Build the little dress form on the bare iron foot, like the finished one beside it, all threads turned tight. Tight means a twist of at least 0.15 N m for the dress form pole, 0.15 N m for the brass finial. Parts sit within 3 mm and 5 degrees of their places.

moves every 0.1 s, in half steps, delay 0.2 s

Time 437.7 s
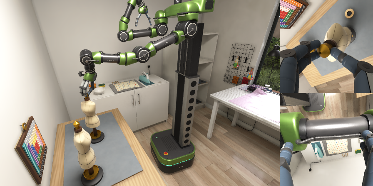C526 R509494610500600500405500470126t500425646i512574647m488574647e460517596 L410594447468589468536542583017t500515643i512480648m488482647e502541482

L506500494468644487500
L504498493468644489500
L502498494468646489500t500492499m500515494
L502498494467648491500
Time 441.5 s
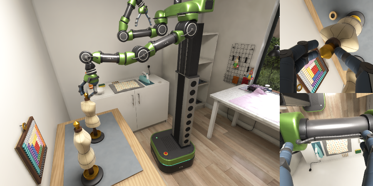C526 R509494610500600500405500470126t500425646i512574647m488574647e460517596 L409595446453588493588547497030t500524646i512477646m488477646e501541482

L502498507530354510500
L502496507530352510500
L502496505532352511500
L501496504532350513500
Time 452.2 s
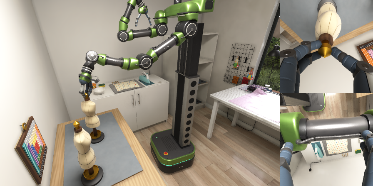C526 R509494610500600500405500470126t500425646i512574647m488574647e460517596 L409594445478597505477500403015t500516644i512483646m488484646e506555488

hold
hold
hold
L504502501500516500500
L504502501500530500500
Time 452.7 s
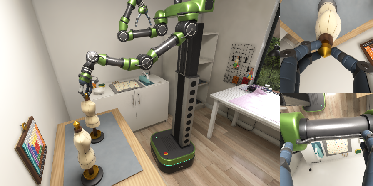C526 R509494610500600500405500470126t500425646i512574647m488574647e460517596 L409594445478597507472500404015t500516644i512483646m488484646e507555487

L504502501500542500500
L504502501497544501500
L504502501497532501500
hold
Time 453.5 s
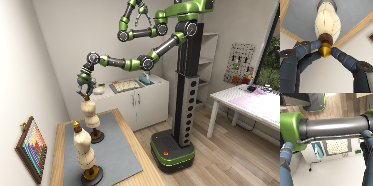C526 R509494610500600500405500470126t500425646i512574647m488574647e460517596 L409594445480597511449500414015t500516644i512483646m488485646e508557485

Lt500484494i500514495m500513495
Lt500501500i500501500m500501500
Lt500502500i500499500m500499500
Lt500502500i500498500m500497500
Lt500502500i500497500m500496500
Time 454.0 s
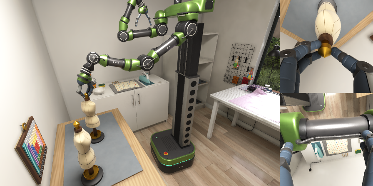C526 R509494610500600500405500470126t500425646i512574647m488574647e460517596 L409594445480597512449500414017t500517644i512481646m488484646e508556485

L504500499t500508500i500492500m500490500
Lt500519500i500484500m500480499
Lt500525501i500477500m500476500
Lt500528501i500473500m500473500
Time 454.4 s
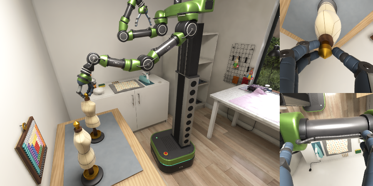C526 R509495610500600500405500470126t500425646i512574647m488574647e460517596 L409595445481597512448500415024t500521645i512478647m488480647e508557485

Lt500528500i500472500m500473500
Lt500526500i500472500m500473500
Lt500521500i500480500m500479500
Li500485500m500486500
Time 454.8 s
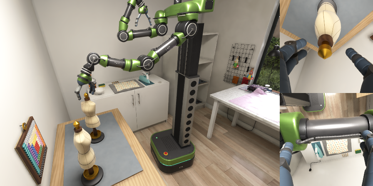C526 R509494610500600500405500470126t500425646i512574647m488574647e460517596 L409595445480597512448500415083t500551646i512451647m488451647e509557485

Lt500509499i500492499m500492499
hold
Lt500503500m500498500
Li500499500
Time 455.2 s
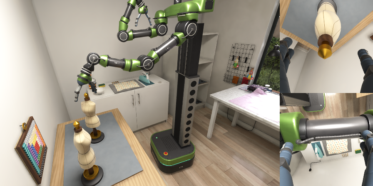C526 R509494610500600500405500470126t500425646i512574647m488574647e460517596 L409595445481597512448500415126t500573645i512427647m488428647e508557485

L504498501500502500500
hold
hold
L504486501
L504466501500498500500
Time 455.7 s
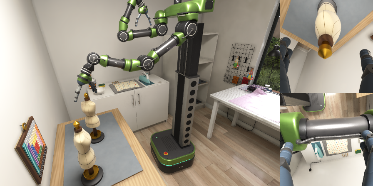C526 R509494610500600500405500470126t500425646i512574647m488574647e460517596 L409595445481597512447500415126t500575646i512426647m488426647e508557485

L509440505499498502500
L520418509
L542416519497500508500
L571430528496500511500
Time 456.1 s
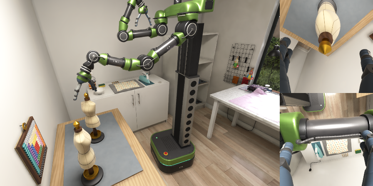C526 R509494610500600500405500470126t500425646i512574647m488574647e460517596 L409591445480597512448500415126t500575646i512426647m488426647e508556485

L595452539495500515500
L610466544494500517500
L608476543493500514500
L591482536494502513500
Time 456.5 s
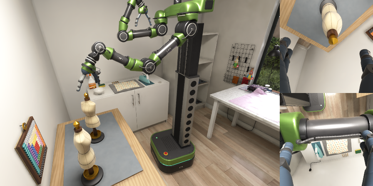C526 R509495610500600500405500470126t500425646i512574647m488574647e460517596 L418579448475596509448495415126t500575646i512426647m488426647e513565487

L565488527
L535494514499500504500
L514498507
hold
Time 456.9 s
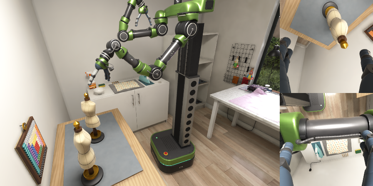C526 R509494610500600500405500470126t500425646i512574647m488574647e460517596 L433575454467594506449487415126t500575646i512426647m488426647e524578491

hold
hold
hold
hold
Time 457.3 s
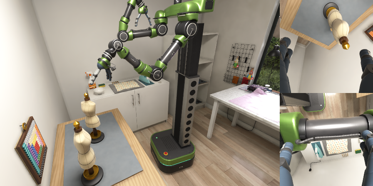C526 R509495610500600500405500470126t500425646i512574647m488574647e460517596 L434575455466594506449487415126t500575646i512426647m488426647e525579492

hold
hold
hold
hold
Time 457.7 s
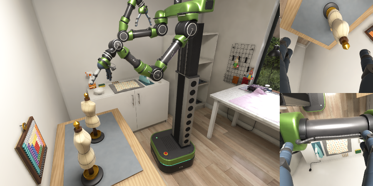C526 R509494610500600500405500470126t500425646i512574647m488574647e460517596 L435575455467594506449487415126t500575646i512426647m488426647e525579492

hold
hold
hold
hold
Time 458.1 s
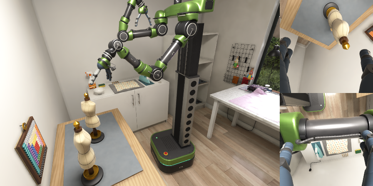C526 R509494610500600500405500470126t500425646i512574647m488574647e460517596 L435575455467594506449487415126t500575646i512426647m488426647e525579492

hold
hold
hold
hold
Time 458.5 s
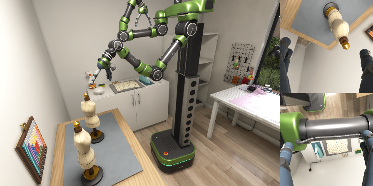C526 R509494610500600500405500470126t500425646i512574647m488574647e460517596 L435575455467594506449487415126t500575646i512426647m488426647e525579492

done
